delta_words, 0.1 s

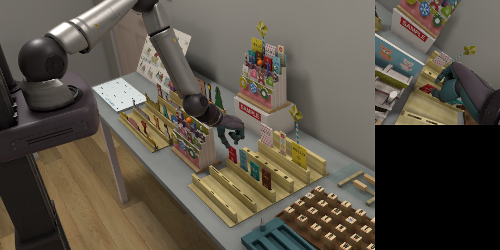R 50 800 1193, 4 100 3, 89 -5 45, 8, tips 15 31 125, 16 63 126, 6 43 74, -10 40 66, -21 39 59. Base. Camera 917, -7 51 86, 99 13 0

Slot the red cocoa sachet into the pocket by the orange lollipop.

R right 0 open 1t500500500i500500500m500500499r500500500l500500500 B500500500
